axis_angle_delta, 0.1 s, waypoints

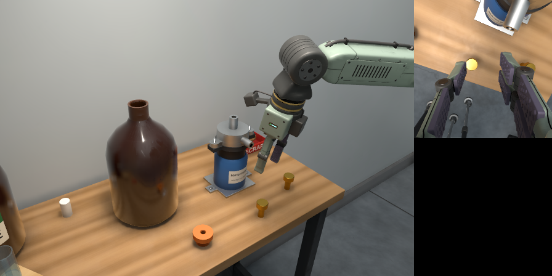R 621 143 150, 21 7 -98, 61 -79 7, 44. Base. Camera 50 493 584, 81 -30 -51, -33 -94 3

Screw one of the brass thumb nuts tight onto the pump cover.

position: -2.0 0.5 -6.6; rotation: -0.32 0.71 0.63 14.8
base: 0.0 0.0 0.0
